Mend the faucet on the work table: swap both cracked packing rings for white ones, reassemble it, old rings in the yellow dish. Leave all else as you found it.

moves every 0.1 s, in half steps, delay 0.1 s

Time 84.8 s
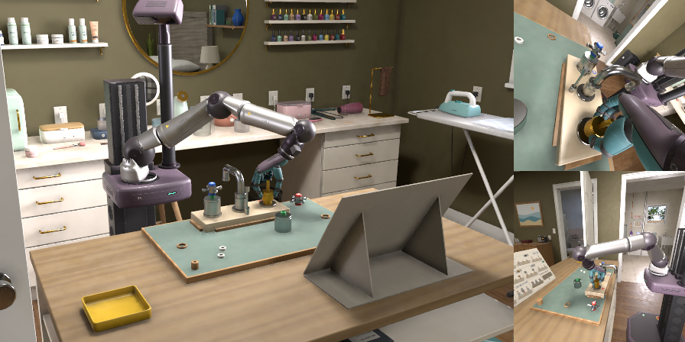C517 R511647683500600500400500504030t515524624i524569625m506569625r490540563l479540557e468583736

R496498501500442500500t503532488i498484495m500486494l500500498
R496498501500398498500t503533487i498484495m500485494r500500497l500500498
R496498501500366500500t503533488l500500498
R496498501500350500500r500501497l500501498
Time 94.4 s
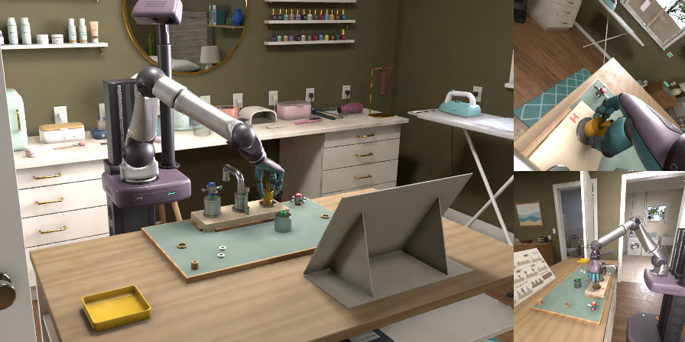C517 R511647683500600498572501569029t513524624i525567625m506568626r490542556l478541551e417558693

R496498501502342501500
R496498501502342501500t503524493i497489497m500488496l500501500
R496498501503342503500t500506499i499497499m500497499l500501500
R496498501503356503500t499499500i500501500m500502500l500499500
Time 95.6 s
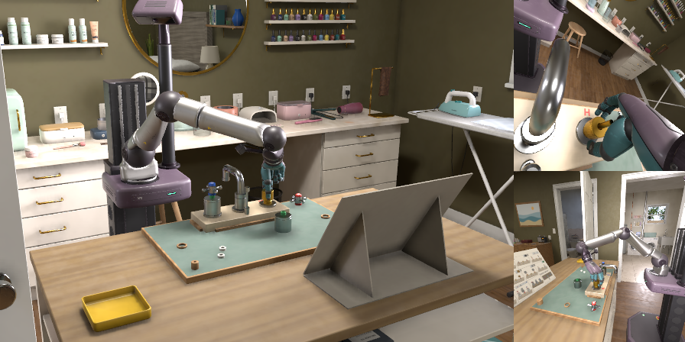C517 R511647683501600499500501600048t515515624i524578625m506578626r490540563l478539557e433575682

R496498499504660499500r500500502
R495498497504660499500
R495498497501660498500l501500501
R495498497501656498500
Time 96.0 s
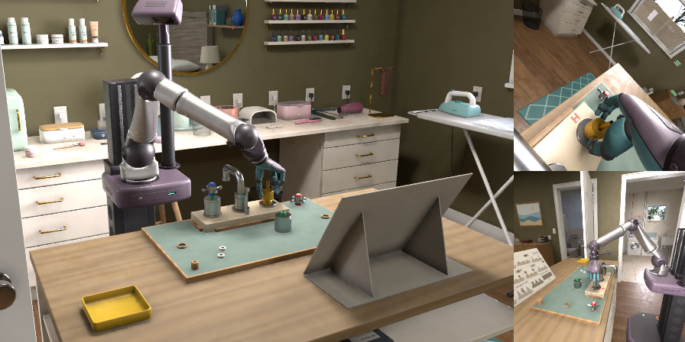C517 R511647683499600500579501561047t515516624i524578625m506577625r490540565l478539559e418560691

R495498497500638498500
R495498497500620498500
R496496499500604498500
R498494499499596496500
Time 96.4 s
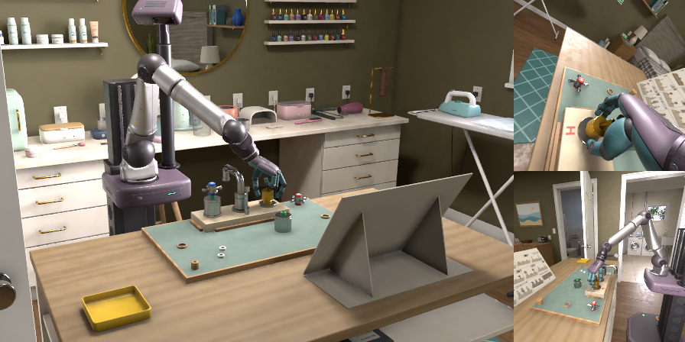C517 R511647683498600500600502495047t515516624i524578625m506577625r490541566l479539560e415549709

R498494500499590496500e536482610
R498492500499588496500e539490604
R498494500500588498500e541498597
R500494500500590498500
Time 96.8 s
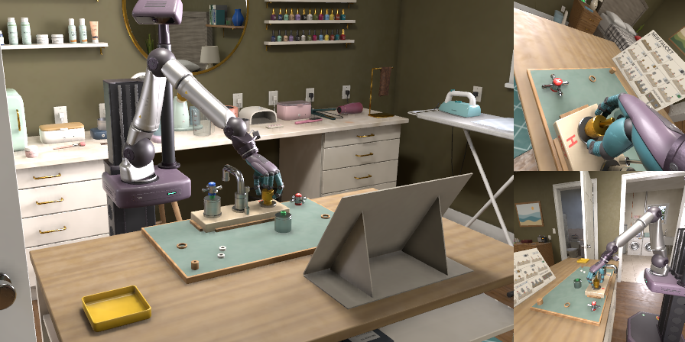C517 R511647683499600501587501450047t515516624i524578625m506577625r490541566l479539560e420545726

R500496500498594500500
R500494500496598501500
R500494498496614501500
R500494498496632501500
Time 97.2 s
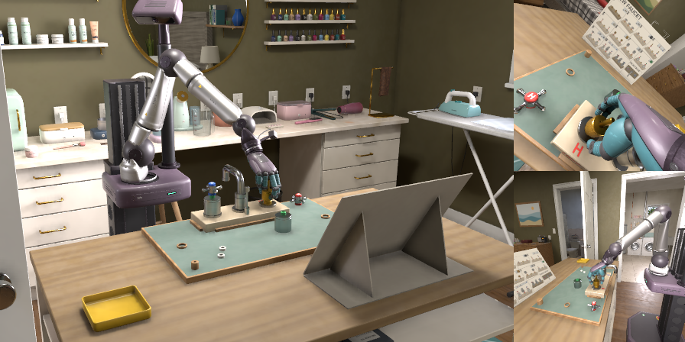C517 R511647683500600502554502416047t515516624i524578625m506577625r490541566l479539560e427547740

R500494498496646501500
R498494500496654501500
R499496502498658500500
R497498505498658500500
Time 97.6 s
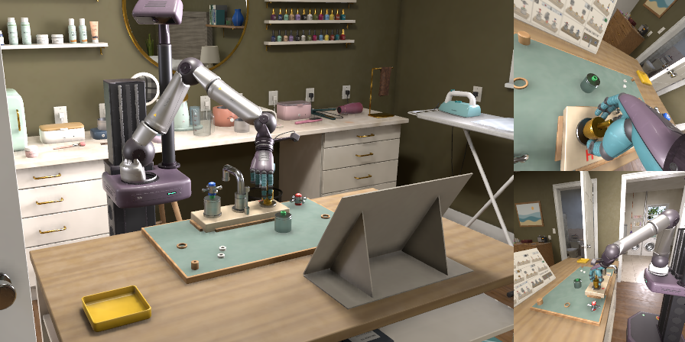C517 R511646682501600501483501401047t515516624i524578625m506577625r490540566l479539560e442555751

R497500505500658502500
R497502505502658501500t500505500i500496500m500496500
R497502505502658501500
R497502505505652503500i500495500
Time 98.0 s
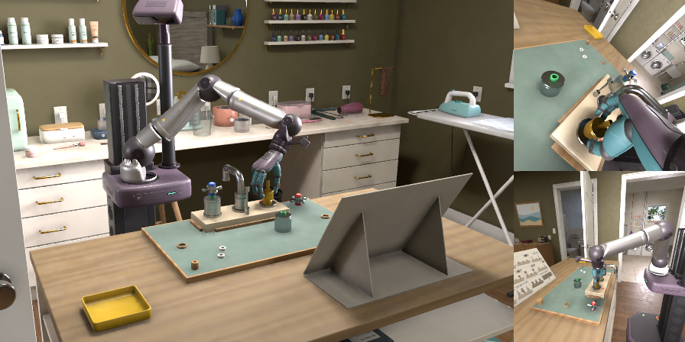C517 R511646682502600499416501445043t515518624i524576625m506575625r490540566l479539560e459570750

R497502505505616503500t500504500i500496500m500496500
R497500503505572503500i500496500
Rt500503500i500496500m500496500
Rt500499500i500496500m500496500
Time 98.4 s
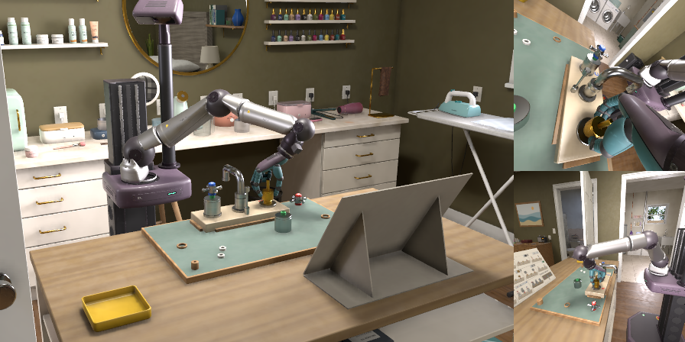C517 R511646682501600499400501498035t515521624i524571625m506571625r490540566l479539560e468581737

Ri500501500
Rt501506499i499498500m500499500
R498500500500494500500t502520496i499492498m500494498r500500498l500500498
R498500500500458500500t503532490i498485496m500487495r500500497
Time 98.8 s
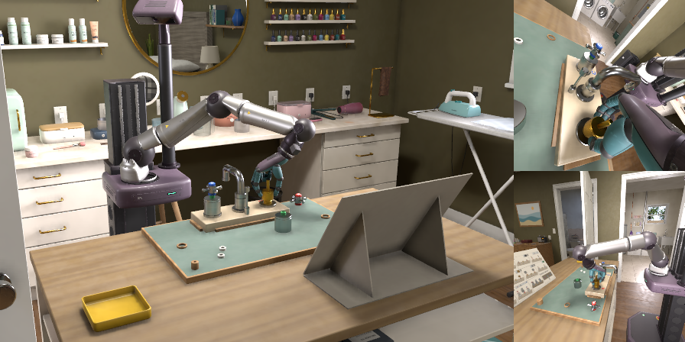C517 R511646683500600500400500504034t515521624i524570625m506569625r490540566l479539560e468582736

R496498501500414500500t504535488i498483495m499484494l500500497
R496498501500376498500t504535487i498482494r500500497
R496496501500354500500t503532489i498483495r500500497l501501498
R498496500498346500500t502524493i498487497m500489496l501501498
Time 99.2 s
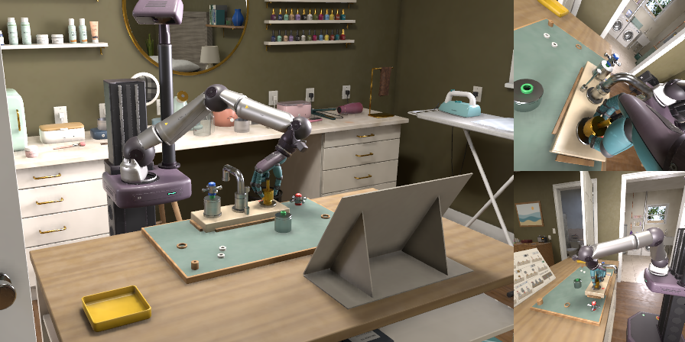C517 R511646683501600500407501464029t515524624i524569625m505568625r490540562l479539556e465578742

R498496500498342500500t502528491i498485496m500488496r500500497l501501498
R498496500498342500500t503531489i498484495m500486495l500500498
R498496500498342500500t503535487i498482494m500485494r500501497l500500498
R499496502498342499500l500500498
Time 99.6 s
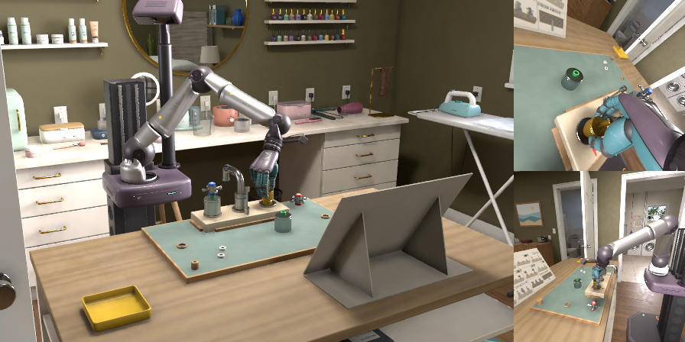C517 R511646682500600501462501408030t515524624i523569625m505568625r491540559l479540554e451563752

R499496502498342499500r499501498l500501498
R499496502500356498500
R499498504500374498500
R499498504499388496500r500501499l500501499
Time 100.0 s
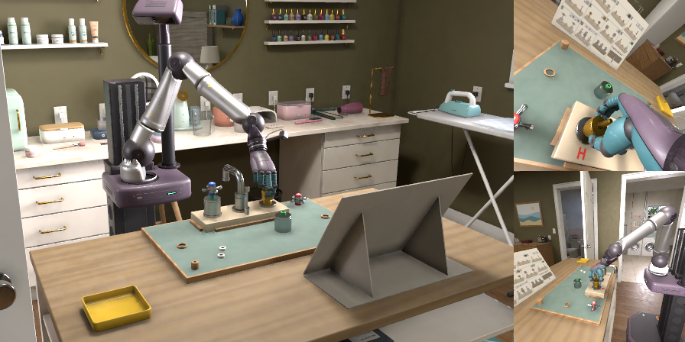C517 R511646682499600501539501408029t515524624i523569625m505568625r490541557l479541552e434550747

R499496504499400496500
R499496502499408496500e443486405
R499496502500414498500
R499496502500416498500e460500409
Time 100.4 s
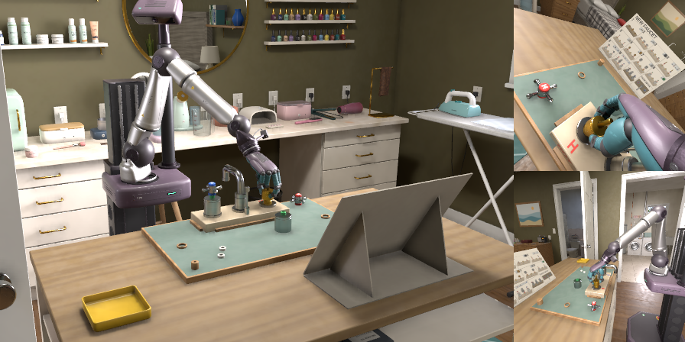C517 R511646682499600500577501436029t515525624i523570625m505569625r490542556l478542551e423545733

R499496502501414498500
R499496502501410498500t503532487m500483493r500501500e468516399
R499496502503406497500
R499494502503394497500
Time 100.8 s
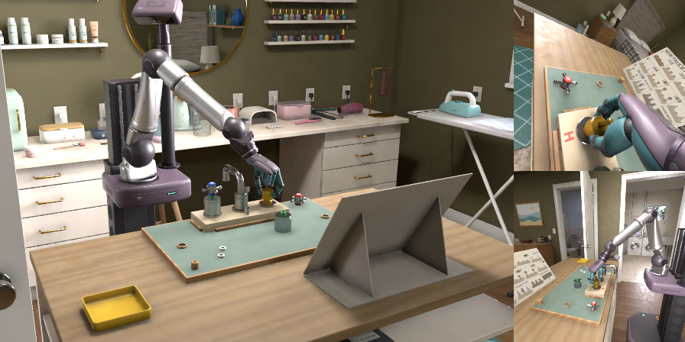C517 R511646682499600499598501481029t514525624i523570625m505569625r490543556l478542551e417546719

R499494502504376499500
R499494502504358499500
R499494502506348499500
R497492503506344499500
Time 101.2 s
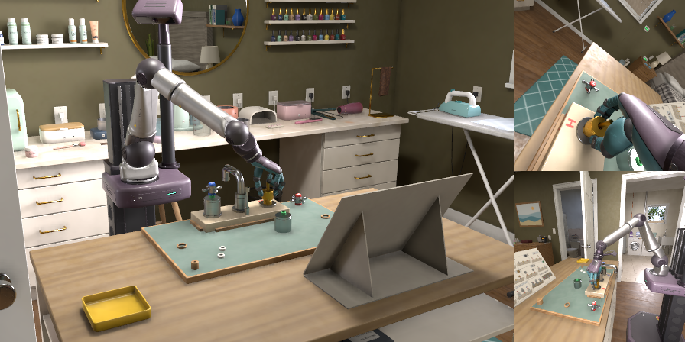C517 R511646682499600498594502534029t513524624i523569625m505568625r490543556l478542551e415552702

R496492501506342499500
R496494501504342501500
R496496499502342501500t505535487i499483495m500485494e615610456
R496498499502342501500
